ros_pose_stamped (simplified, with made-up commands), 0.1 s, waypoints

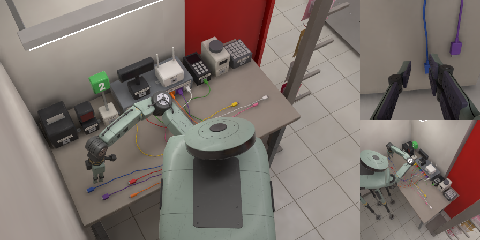R 195 516 79, -7 16 -98, -92 -39 0, 31. Base. Camera -577 99 1771, 54 2 -84, 3 -100 -1
pose: {position: {x: 0.1955, y: 0.5157, z: 0.0786}, orientation: {x: -0.830, y: 0.550, z: 0.075, w: 0.050}}
gripper: {position: 0.0306}
base: {forward: 0.0000, left: 0.0000, turn_left: 0.000}

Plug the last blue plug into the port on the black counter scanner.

pose: {position: {x: 0.1788, y: 0.5336, z: 0.0681}, orientation: {x: -0.845, y: 0.526, z: 0.080, w: 0.052}}
base: {forward: -0.0001, left: 0.0000, turn_left: 0.000}
